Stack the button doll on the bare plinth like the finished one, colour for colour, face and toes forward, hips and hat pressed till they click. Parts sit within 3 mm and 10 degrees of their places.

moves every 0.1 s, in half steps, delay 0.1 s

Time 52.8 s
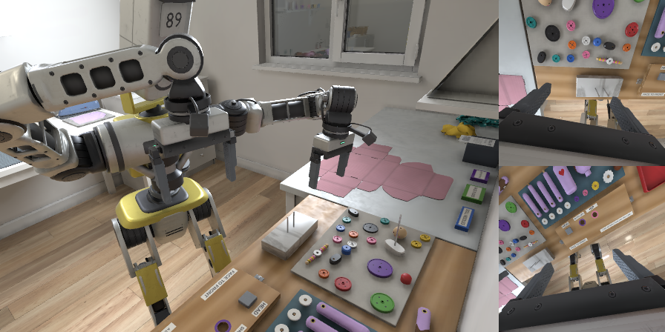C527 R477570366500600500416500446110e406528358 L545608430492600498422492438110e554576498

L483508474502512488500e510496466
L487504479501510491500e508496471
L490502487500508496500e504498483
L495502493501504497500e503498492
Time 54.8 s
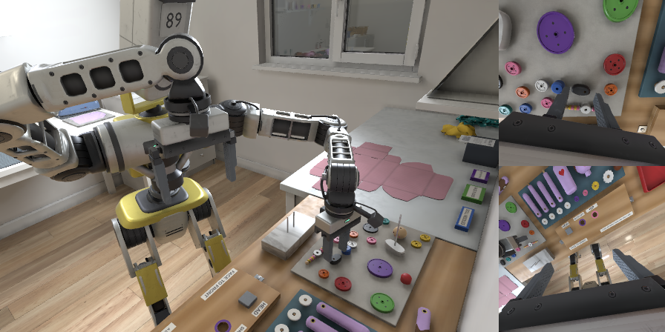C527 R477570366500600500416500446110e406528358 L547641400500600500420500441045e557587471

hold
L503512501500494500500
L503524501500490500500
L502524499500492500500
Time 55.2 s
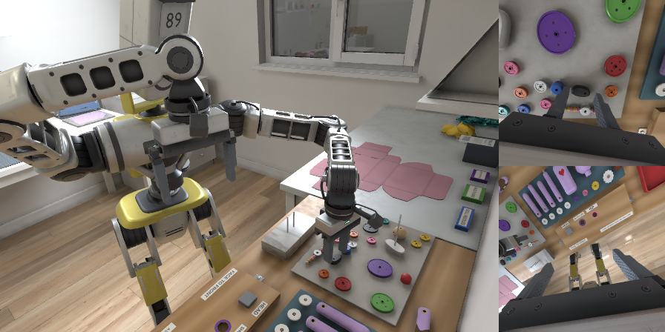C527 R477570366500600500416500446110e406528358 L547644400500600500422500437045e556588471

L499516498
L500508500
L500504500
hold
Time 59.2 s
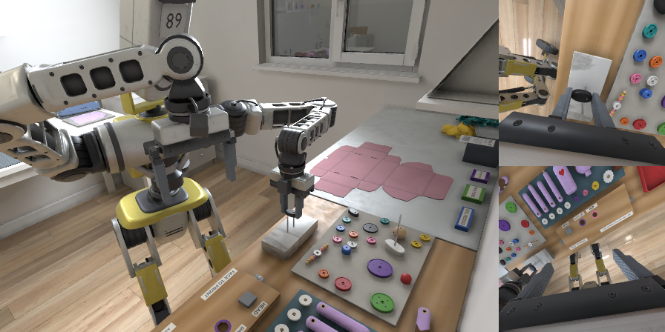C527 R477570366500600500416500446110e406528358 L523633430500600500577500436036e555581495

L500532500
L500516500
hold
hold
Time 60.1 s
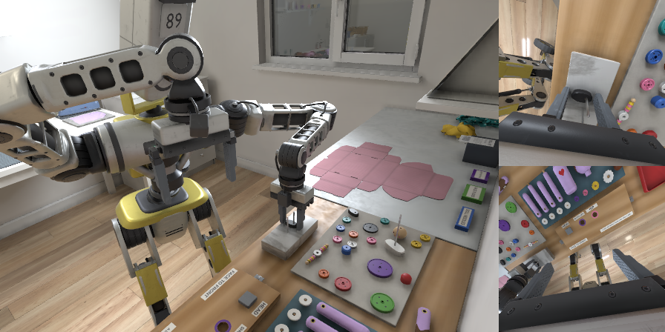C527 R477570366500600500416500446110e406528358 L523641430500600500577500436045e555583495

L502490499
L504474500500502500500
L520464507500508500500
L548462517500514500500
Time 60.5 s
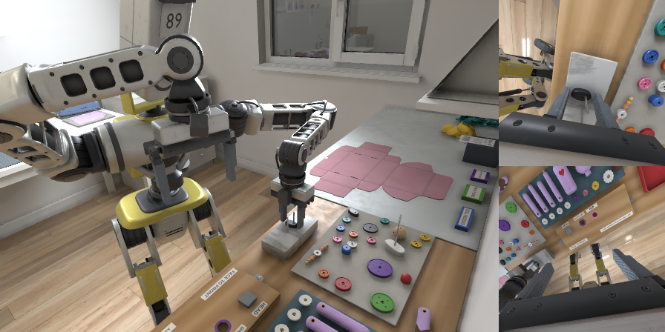C527 R477570366500600500416500446110e406528358 L523638430500600500577500436045e555582496

L573472527500518500505
L585488530500524500500
L591502533502526499500
L591510533499528498500
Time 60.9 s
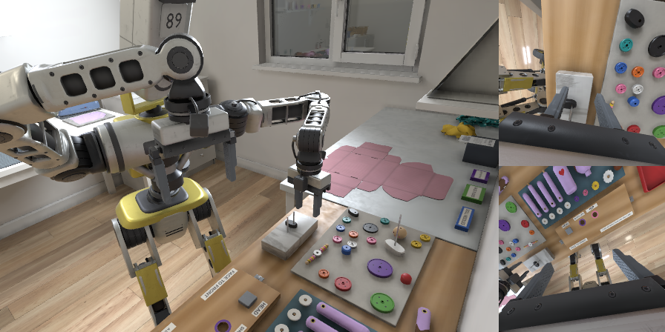C527 R477570366500600500416500446110e406528358 L537632435499600500567500426050e551576506

L591516533499528498500
L591520533500528500500
L586524532502526499500
L581526530501524497500
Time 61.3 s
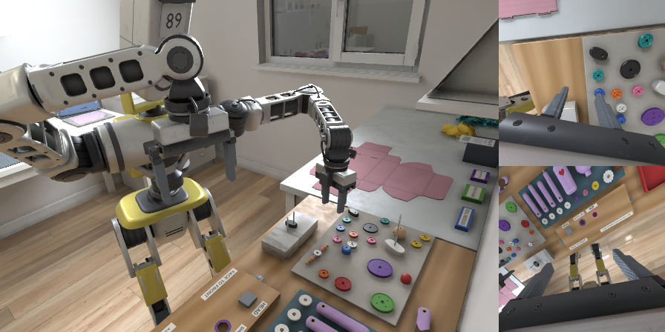C527 R477570366500600500416500446110e406528358 L557635443499600500551500414050e547573514

L565524523499518498500
L545518516500510500500
L525510509500506500500
L510504503
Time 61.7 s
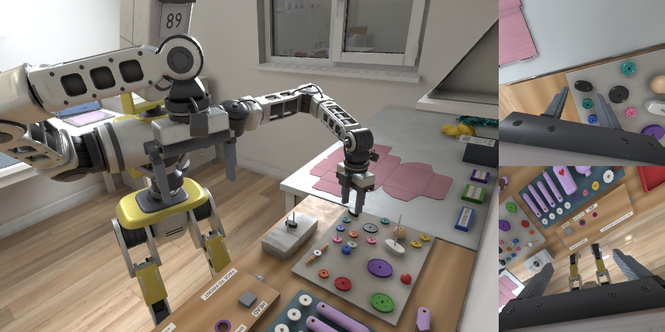C527 R477570366500600500416500446110e406528358 L572641448500600500539500408050e547573515

hold
hold
L499512498500494500500
L499526498500492500500
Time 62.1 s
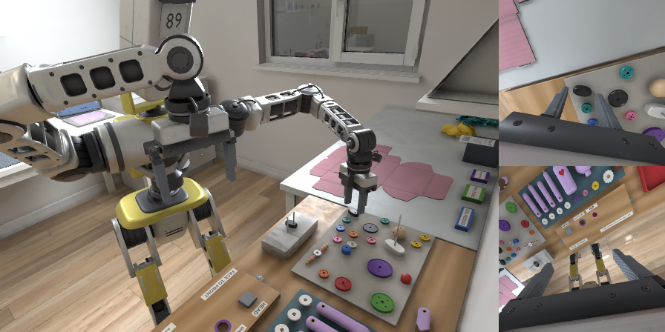C527 R477570366500600500416500446110e406528358 L572641449500600500538500407050e547573515

L499526498500494500500
L500518500
hold
hold
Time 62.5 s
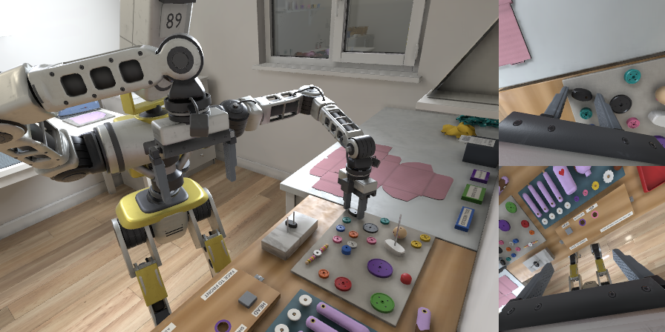C527 R477570366500600500416500446110e406528358 L572646448500600500542500409050e547573514

hold
L500500500500500500460
L500500500500500500460
L500500500500500500460
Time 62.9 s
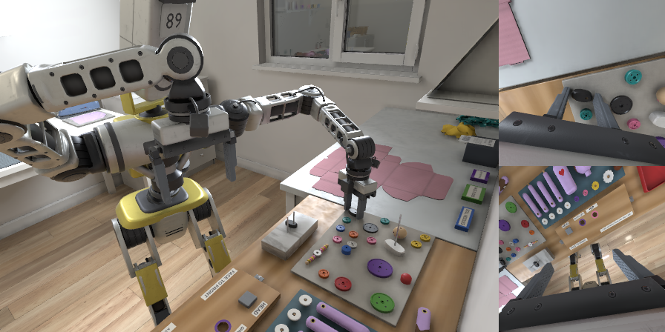C527 R477570366500600500416500446110e406528358 L572646448500600500542500409036e547573514

L500500500500500500490
L497490497500500500490
L489474494500498500490
L471458486500492500500
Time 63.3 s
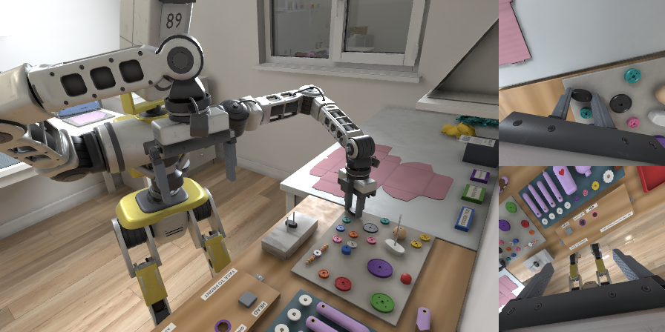C527 R477570366500600500416500446110e406528358 L572644448500600500542500409036e547573514

L444450477500486500500
L425450468500482500500
L413452462500478500500
L408456459501476502500
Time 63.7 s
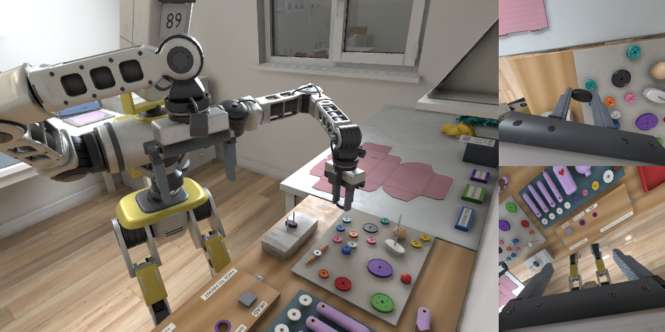C527 R477570366500600500416500446110e406528358 L559634442501600500552499415036e547573514

L406460460501476502500
L406466460501474502500e527516448
L406472458500474500500e528514435
L406480458500476500500
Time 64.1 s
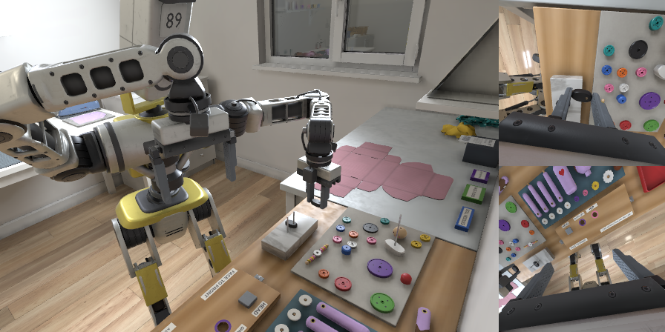C527 R477570366500600500416500446110e406528358 L536625432501600500569500427036e553577502

L408488459501480502500
L424496466499484503500
L445504477498488501500
L467506487
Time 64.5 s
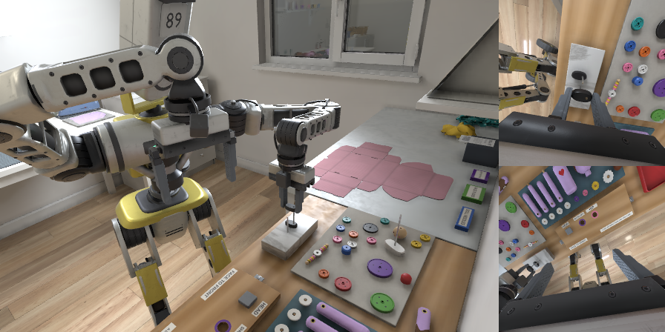C527 R477570366500600500416500446110e406528358 L520624425500600500577500436036e557581486

hold
L497502499
hold
hold
L501510497
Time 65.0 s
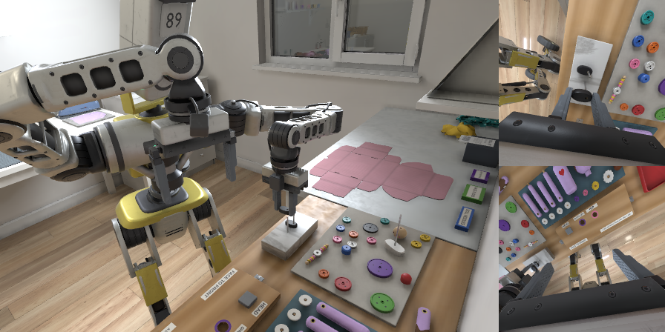C527 R477570366500600500416500446110e406528358 L518624424500600500577500436036e557581484

L501522497
L500528500
L500532500
L500546500
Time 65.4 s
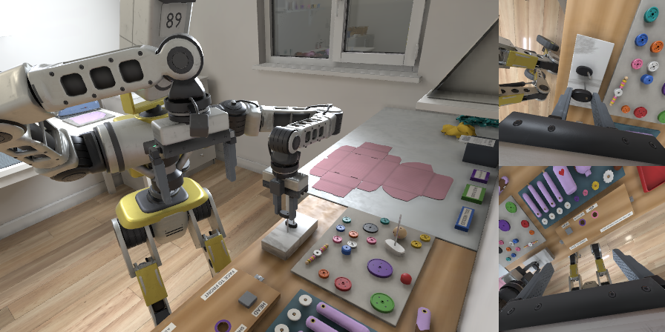C527 R477570366500600500416500446110e406528358 L518628424500600500577500437036e557583484

L500558500
L500550500
L500532500
L500514500
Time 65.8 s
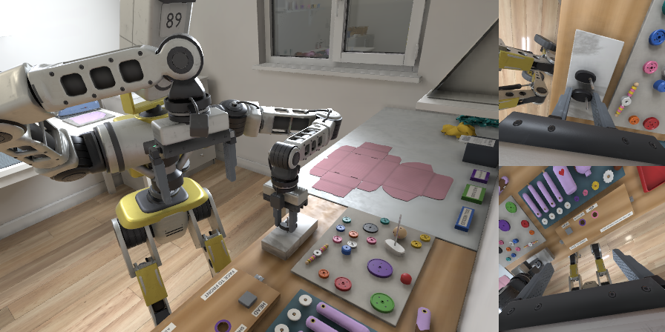C527 R477570366500600500416500446110e406528358 L518639424500600500577500436036e556587485

L500504500
hold
hold
L500500500500500500510
L500500500500500500509
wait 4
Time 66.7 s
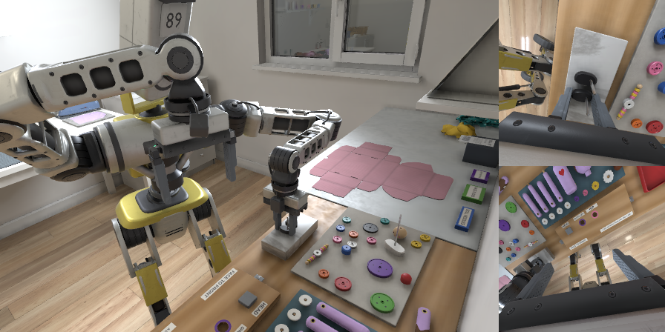C527 R477570366500600500416500446110e406528358 L518641424500600500577500436044e556587485

hold
hold
L500490500
L500470500
L508448499500498500500
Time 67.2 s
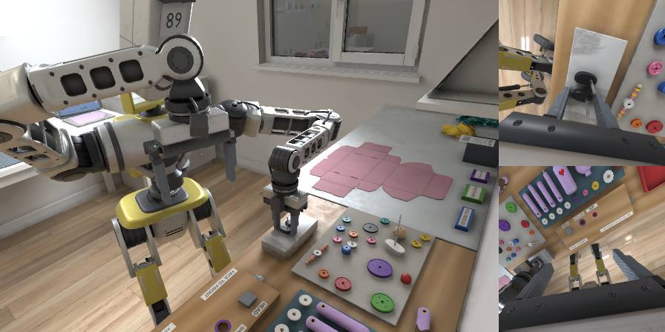C527 R477570366500600500416500446110e406528358 L518639424500600500577500436045e556586485

L525428497500494500500
L546424492500492500500
L568432488501490502500
L585446485503490501488
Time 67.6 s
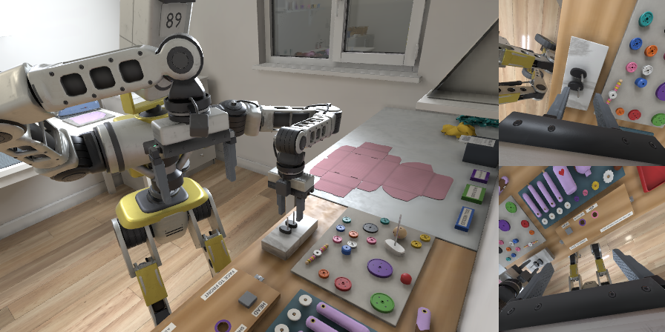C527 R477570366500600500416500446110e406528358 L525624423500600499580500440045e557581487

L594460486502488499500e500480511
L597474485499488498500
L601482483499488498500
L604492484500488500500
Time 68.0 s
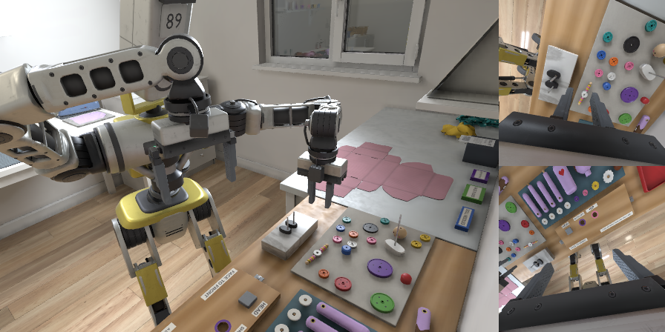C527 R477570366500600500416500446110e406529358 L546616420500600500585500447033e557578489

L603502482500486500500
L601512483499486498500
L601520483499488498500
L599530484499488498500
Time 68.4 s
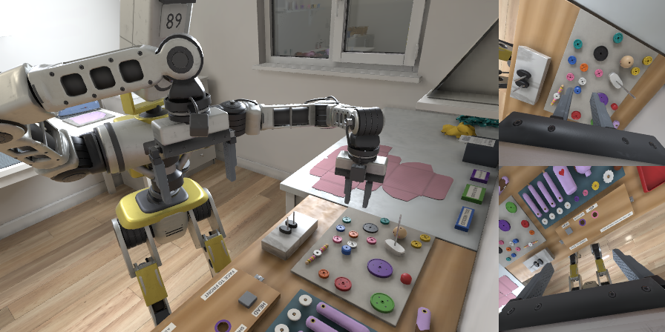C527 R477570366500600500416500446110e406529358 L565616417499600500589501455033e557578486

L597540483501486497500
L591550485501488497500
L585560485499490498500
L576566486499490498500
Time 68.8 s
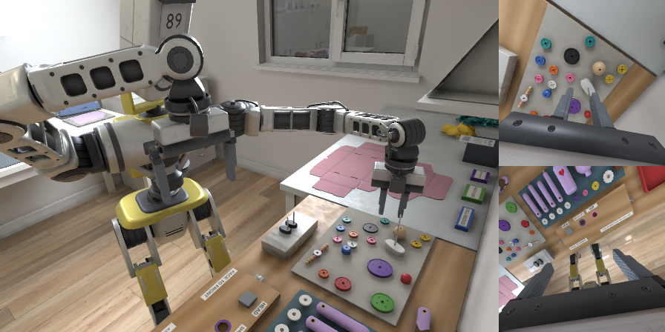C527 R477570366500600500416500446110e406529358 L586624414499600500593501464033e558580479

L566570487499490498500
L552566490501492497500
L534552493
L517532495
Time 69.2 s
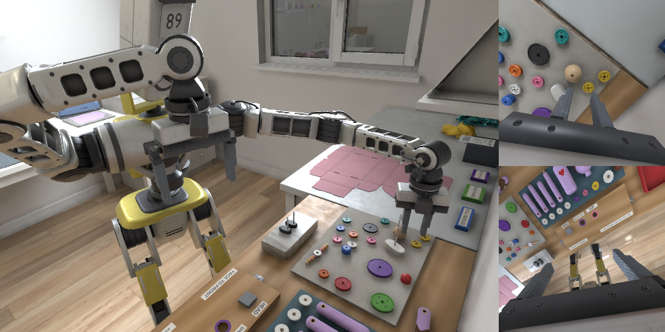C527 R477570366500600500416500446110e406529358 L600638412499600500596501470033e557584468

L506514498499500498500
hold
hold
L500510500
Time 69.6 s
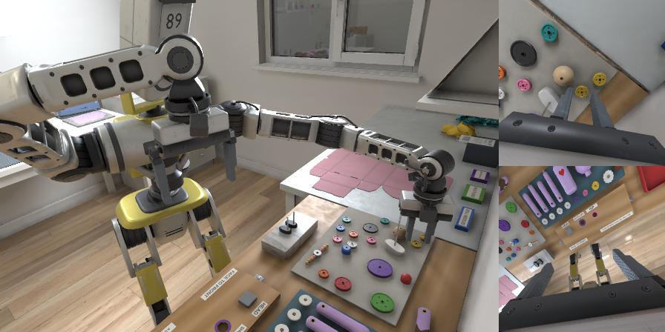C527 R477570366500600500416500446110e406529358 L603642411500600500596500471033e556586466

L500520500
L499522498
L501514497
L500508500
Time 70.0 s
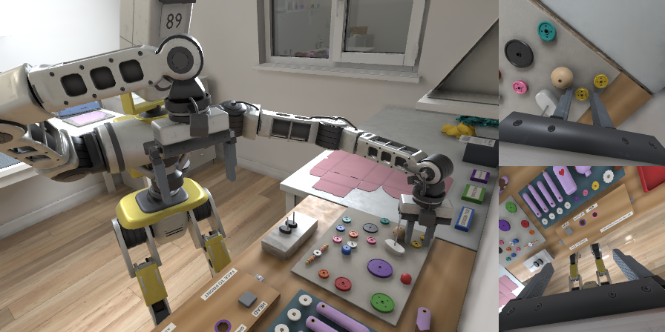C527 R477570366500600500416500446110e406529358 L603645411500600500596500471033e556587466

hold
hold
L500500500500500500467
hold
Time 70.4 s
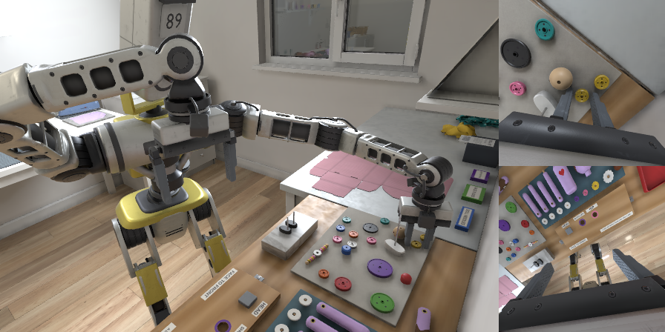C527 R477570366500600500416500446110e406529358 L603646411500600500596500471033e556587466

hold
hold
L500496500
L500478500
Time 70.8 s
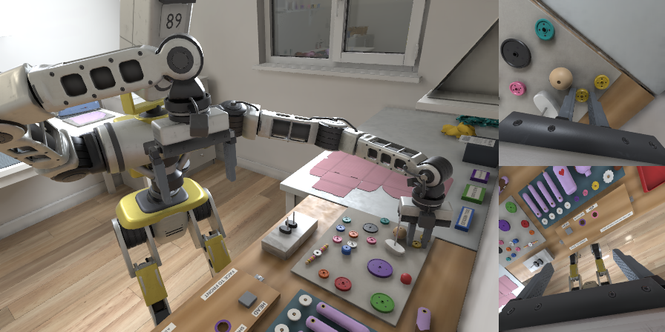C527 R477570366500600500416500446110e406529358 L603646411500600500596500471023e556587466

L496456500
L478434504500504500500
L457422511500508500500
L429432518500512500500
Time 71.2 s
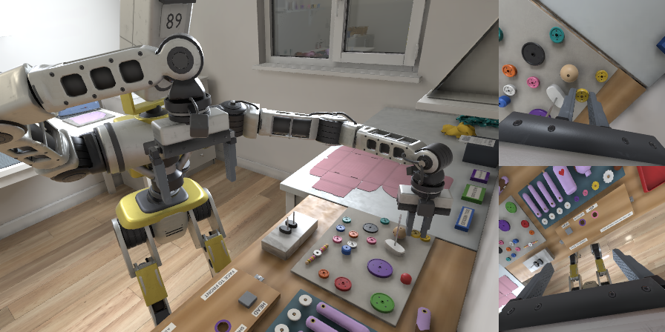C527 R477570366500600500416500446110e406529358 L600635412500600500595500469023e557584468

L409452521500514500500
L398470524501514502500
L394480525501516504500
L392486526501516502500
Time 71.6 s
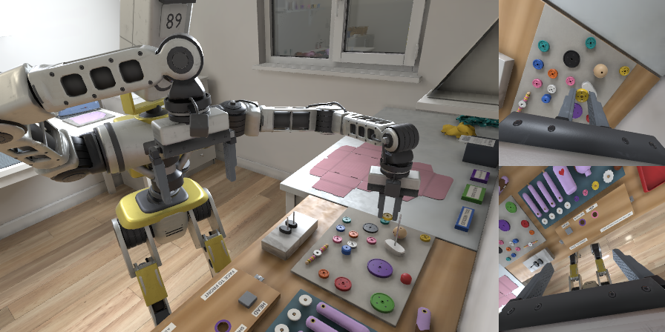C527 R477570366500600500416500446110e406529358 L577625417501600500591499458023e557581485

L392492526501516502500
L389496525501516502500
L391500524501516502500e495486530
L391502524501516502500e496490521
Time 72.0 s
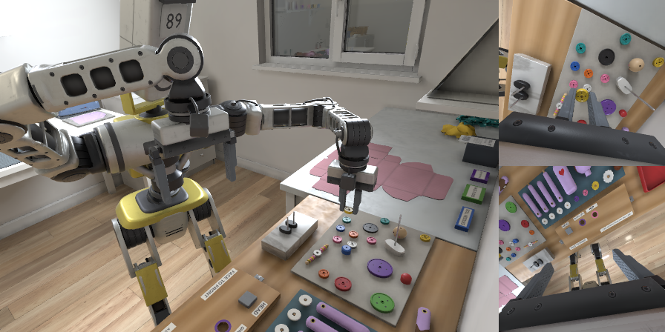C527 R477570366500600500416500446110e406529358 L557624421501600500586499448023e556580492

L391502524499516503500
L394506525501514504500
L401504522501512504500
L423504518501508502500
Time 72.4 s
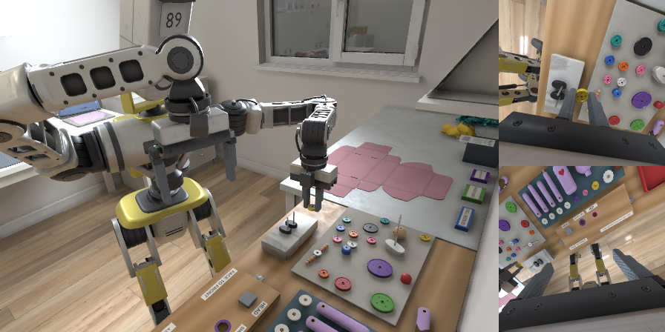C527 R477570366500600500416500446110e406528358 L534624427501600500579500439023e555578495

L449502512
L476502505501502502500
L492500501
hold
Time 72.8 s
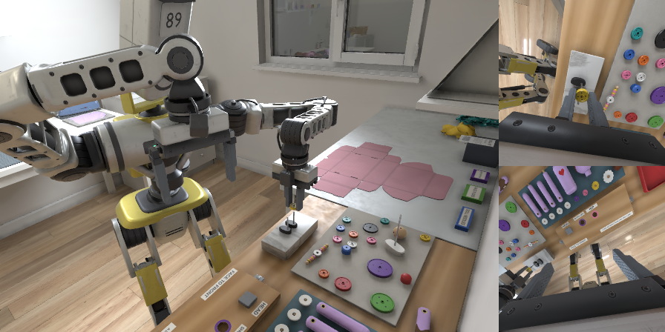C527 R477570366500600500416500446110e406528358 L525624429500600500577500437023e555579493

hold
L501510497
L501520497
L500524500
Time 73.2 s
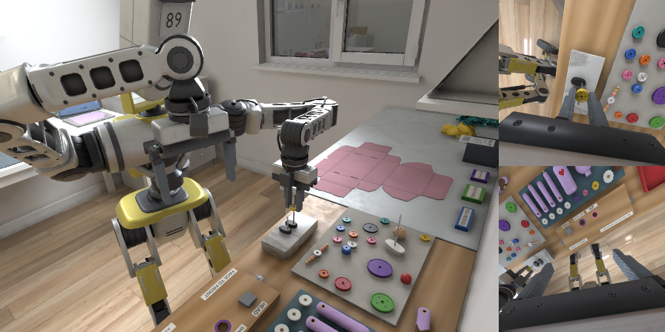C527 R477570366500600500416500446110e406528358 L525626429500600500577500437023e556579493

L500526500
L500536500
L500546500
L500540500
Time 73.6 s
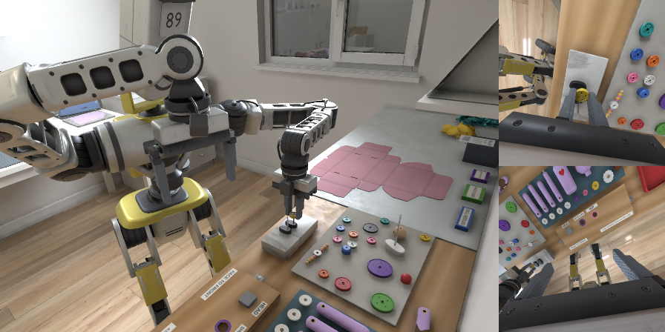C527 R477570366500600500416500446110e406528358 L524633429500600500577500437022e555581494

L500526500
L500512500
hold
hold
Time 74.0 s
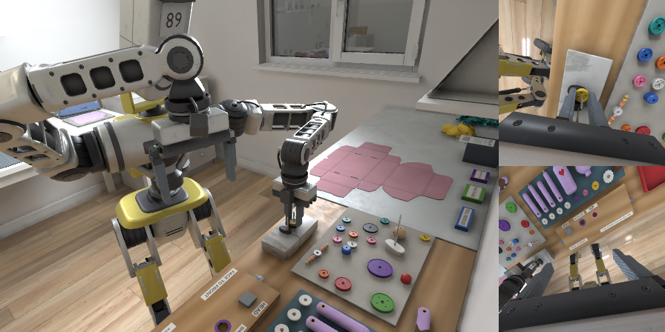C527 R477570366500600500416500446110e406528358 L525638429500600500577500437022e555583494

L500500500500500500511
hold
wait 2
L503498501
L507488506
